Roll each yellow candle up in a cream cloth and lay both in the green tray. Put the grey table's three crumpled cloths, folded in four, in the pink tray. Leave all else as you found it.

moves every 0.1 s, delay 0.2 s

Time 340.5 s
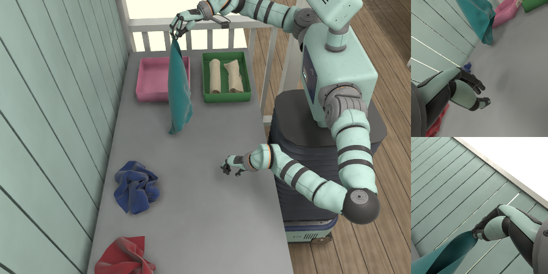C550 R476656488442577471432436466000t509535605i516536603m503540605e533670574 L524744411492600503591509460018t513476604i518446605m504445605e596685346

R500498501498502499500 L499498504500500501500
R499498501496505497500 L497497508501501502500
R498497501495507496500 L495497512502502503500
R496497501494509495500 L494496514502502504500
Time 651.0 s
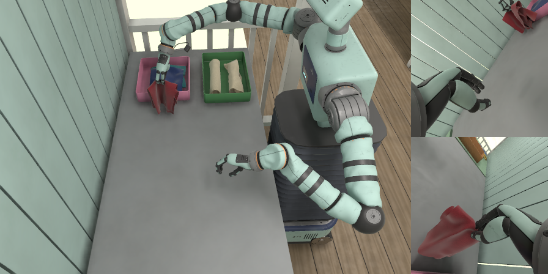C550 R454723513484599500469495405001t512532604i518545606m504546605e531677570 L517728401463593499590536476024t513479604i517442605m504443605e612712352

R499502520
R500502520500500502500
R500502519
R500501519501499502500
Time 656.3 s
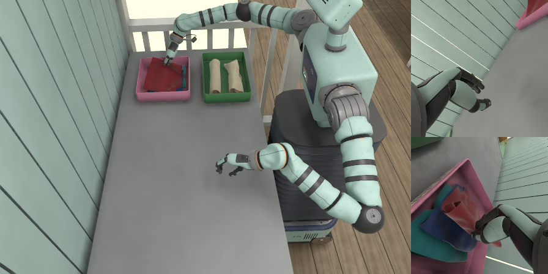C550 R453746573461590519471507405001t512532605i518545606m504546605e546690591 L517728401463593499590536476024t513479604i517442605m504443605e612712352

hold
hold
R501498499
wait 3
R502500501
R502501502500499499500
R501503504499499498500
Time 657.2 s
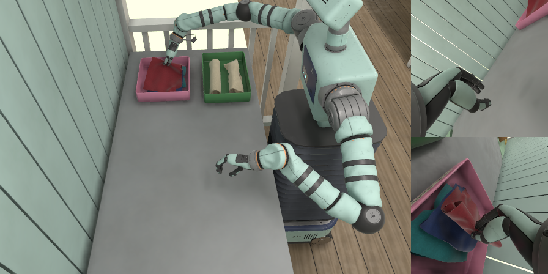C550 R453746573461590519471507405001t512532605i518545606m504546605e546689591 L517728401463593499590536476024t513479604i517442605m504443605e612712352

R501504504499499498500
R501505504500499498500
R501506504500499499500
R501506504499499499500
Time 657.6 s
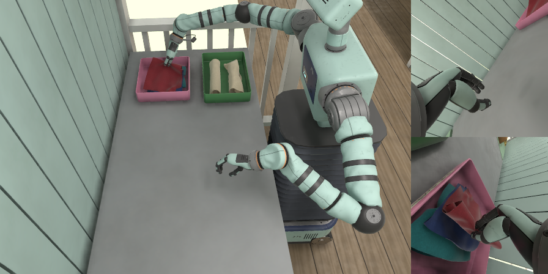C550 R453748575463591517472507404001t512532605i518545606m504546605e545691590 L517728401463593499590536476024t513479604i517442605m504443605e612712352

R501506503499499499500
R501505503499499499500
R501506503499498499500
R501505502
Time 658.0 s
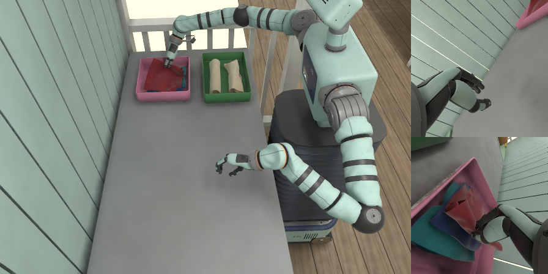C550 R453752576465592515474506404001t512532605i518545606m504546605e542694586 L517728401463593499590536476024t513479604i517442605m504443605e612712352

R501503500
R502500501500500500500
hold
hold
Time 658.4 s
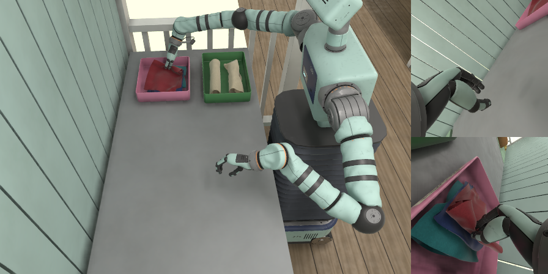C550 R453755577466593514476506403001t512532605i518545606m504546605e541696584 L517728401463593499590536476024t513479604i517442605m504443605e612712352

hold
R501498500501499499500
R501498501502497499500
R501497501504496500500
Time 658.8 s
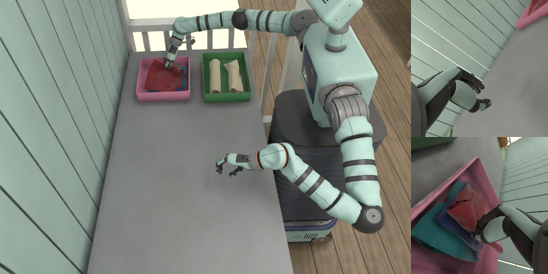C550 R453754577466593514477506403001t512532605i518545606m504546605e541695583 L517728401463593499590536476024t513479604i517442605m504443605e612712352

R502496502505495499500
R502496503505495499500
R502496503505495499500
R502496502504496499500
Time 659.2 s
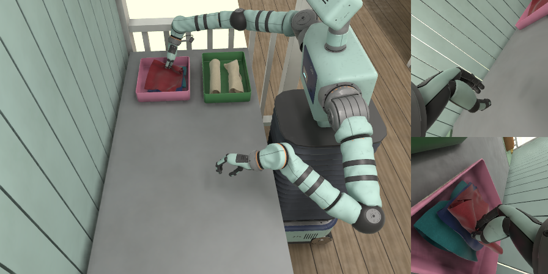C550 R453754579466592518484513402001t512532605i518545606m504546605e539694581 L517728401463593499590536476024t513479604i517442605m504443605e612712352

R502498501503498499500
hold
hold
hold
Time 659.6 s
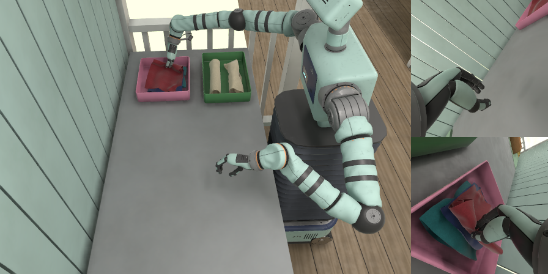C550 R453753579467592520488517402001t512532605i518545606m504546605e538694579 L517728401463593499590536476024t513479604i517442605m504443605e612712352

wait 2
Rt500501500i500500499m500501500
Rt500497500i500504499m500505500
Rt500492500i500509500m500509500
Rt501491500i500510500m500510500
hold
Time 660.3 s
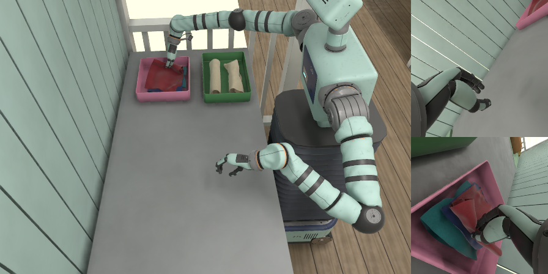C550 R453753579467592521488517402005t512530605i518547605m504549605e538694579 L517728401463593499590536476024t513479604i517442605m504443605e612712352

Rt500496500i500504500m500503500
hold
hold
hold
hold
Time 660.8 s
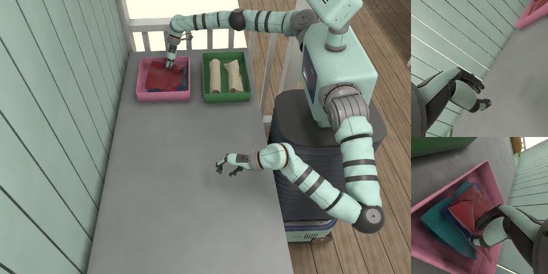C550 R453753579467592521488517402021t513522605i518556605m504557605e538694579 L517728401463593499590536476024t513479604i517442605m504443605e612712352

hold
hold
hold
hold
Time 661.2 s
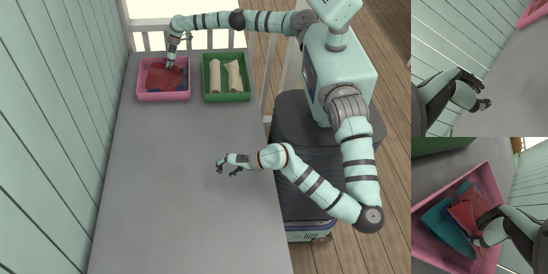C550 R453753579467592521488517402022t513522605i518556605m504557605e538694579 L517728401463593499590536476024t513479604i517442605m504443605e612712352

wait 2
R502498501
R502497502500500501500
R502497503
R503497504499501501500
R503495504499502501500
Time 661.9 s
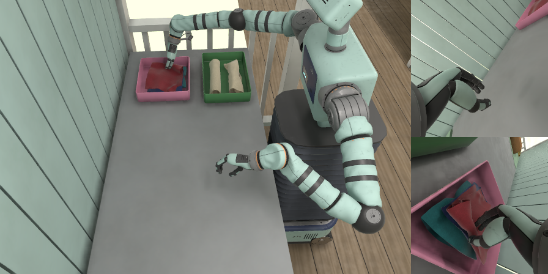C550 R453753580466592521488517402022t513522605i518556605m504557605e538694580 L517728401463593499590536476024t513479604i517442605m504443605e612712352

R503494505
R503493504499501501500
R504491503498502502500
R504489503498502501500
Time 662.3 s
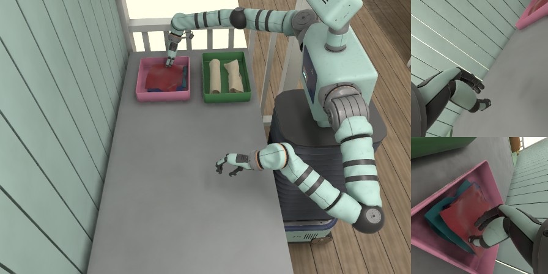C550 R454752582466592520486516402022t512522605i518556605m504557605e539693582 L517728401463593499590536476024t513479604i517442605m504443605e612712352

R505486503497502501500
R505483502497503501500
R505482500497503501500
R506482498496503500500e507489510
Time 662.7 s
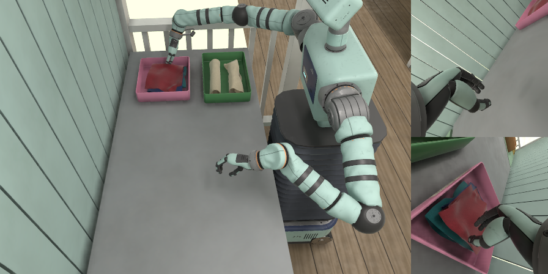C550 R455747583464592518482512402022t512522605i518557605m504557605e543691588 L517728401463593499590536476024t513479604i517442605m504443605e612712352

R507482496495505500500
R507481493494507501500
R509480488493507501500
R511479484492506500500
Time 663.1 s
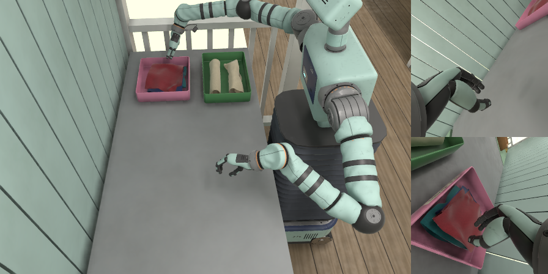C550 R457739582465592515475506403022t512522605i518557605m504557605e548686595 L517728401463593499590536476024t513479604i517442605m504443605e612712352

R512479481492506500500
R511481482494506500500
R509484485495505500500
R506489490
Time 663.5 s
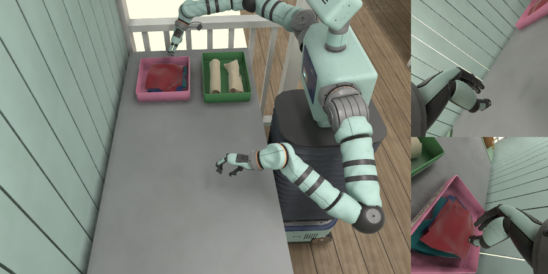C550 R462731575466594509465496407022t512522605i518557605m504557605e555681600 L517728401463593499590536476024t513479604i517442605m504443605e612712352

R503495495
R502498499499500500500
R501499500
hold
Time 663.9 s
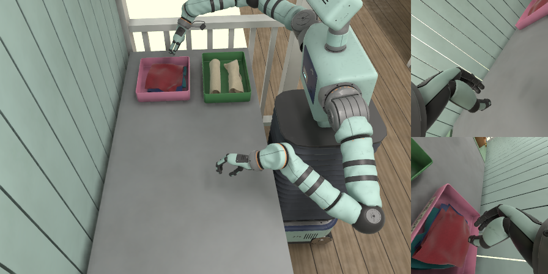C550 R463727571466594507462493408022t512522605i518557605m504557605e557679602 L517728401463593499590536476024t513479604i517442605m504443605e612712352

hold
R506496494499502500500t500498500i500502500m500502500
R512493488498504500500t500492500i500508500m500508500
R517489482497506500500t500487500i500513500m500513500
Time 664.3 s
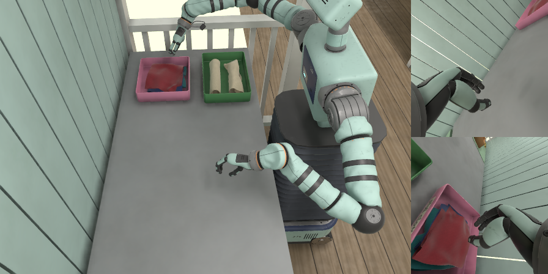C550 R464727571466594506461492408022t512522605i518557605m504557605e557679602 L517728401463593499590536476024t513479604i517442605m504443605e612712352

R521487476497507500500t500483500i500516500m500516500
R522487474496508500500
R522488474495508500500e510482504
R521490473495508500500
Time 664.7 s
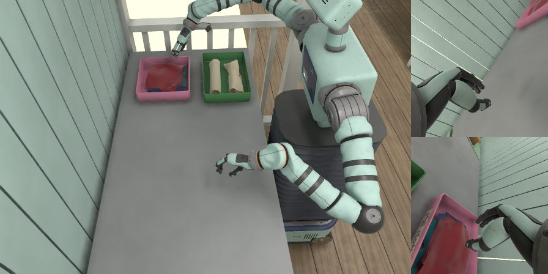C550 R471723562467594506452488413051t512507605i518572606m503572605e564673606 L517728401463593499590536476024t513479604i517442605m504443605e612712352

R521491473496508500500m500501500
R521493474496508500500
R520494473496508499500
R520496473496507499500
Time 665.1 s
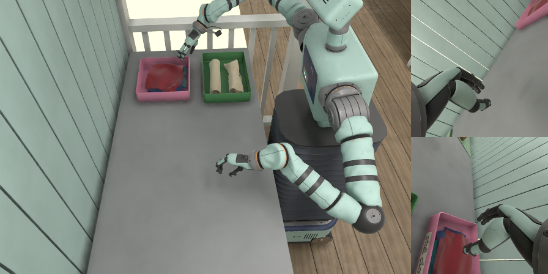C550 R481720550467594504441483421060t512503605i518575606m503575605e568666607 L517728401463593499590536476024t513479604i517442605m504443605e612712352

R519497473496507499500
R519497473496507499500
R519497473497506499500
R519498473497506498500
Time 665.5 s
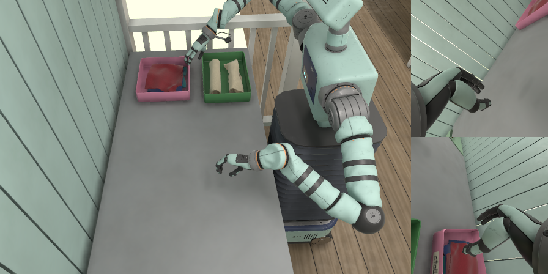C550 R488718539468595503433480428060t512503605i518575606m503575605e567666607 L517728401463593499590536476024t513479604i517442605m504443605e612712352

R518498472497507498500
R518498472497507499500
R517497473496506499500
R517498473496506499500
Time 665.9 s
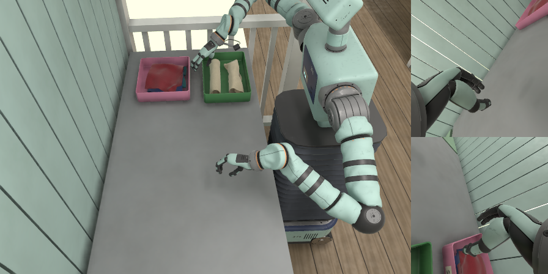C550 R496718527470595502426478436060t512503605i518575606m503575605e563668605 L517728401463593499590536476024t513479604i517442605m504443605e612712352

R517498474497507499500
R513498478498505499500
R509499484499503499500
R506499492499502499500
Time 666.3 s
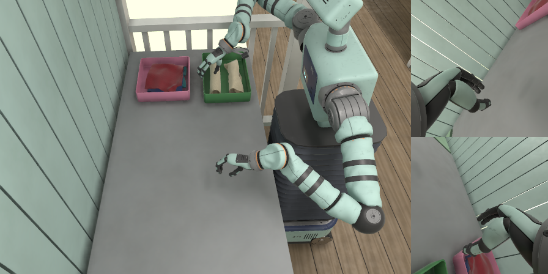C550 R504717514472596500419476446060t512503605i518575606m503575605e552672598 L517728401463593499590536476024t513479604i517442605m504443605e612712352

hold
hold
hold
hold
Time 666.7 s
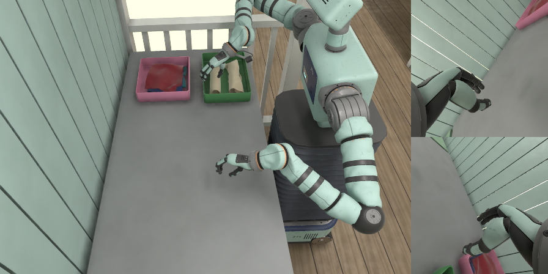C550 R506717510473596500418476449060t512503605i518575606m503575605e550673596 L517728401463593499590536476024t513479604i517442605m504443605e612712352

hold
R500500501
hold
hold
hold
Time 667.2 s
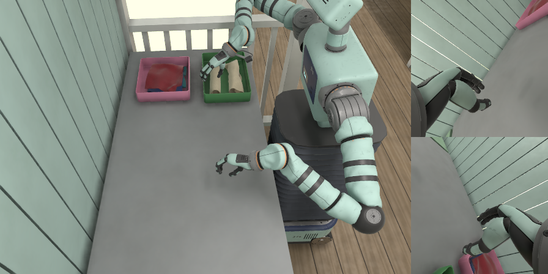C550 R506718511473596499418476448060t512503605i518575606m503575605e550673596 L517728401463593499590536476024t513479604i517442605m504443605e612712352

hold
hold
hold
hold
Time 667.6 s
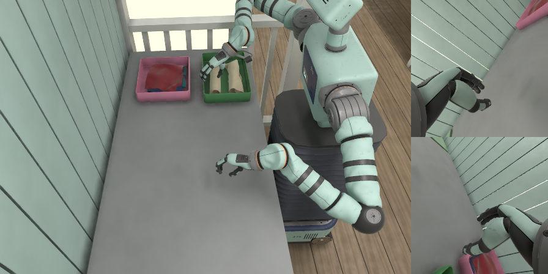C550 R506718511473596499418476448060t512503605i518575606m503575605e550673596 L517728401463593499590536476024t513479604i517442605m504443605e612712352

hold
hold
hold
hold
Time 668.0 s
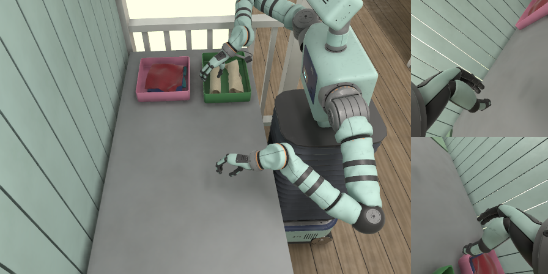C550 R506718511473596499418476448060t512503605i518575606m503575605e550673596 L517728401463593499590536476024t513479604i517442605m504443605e612712352

done
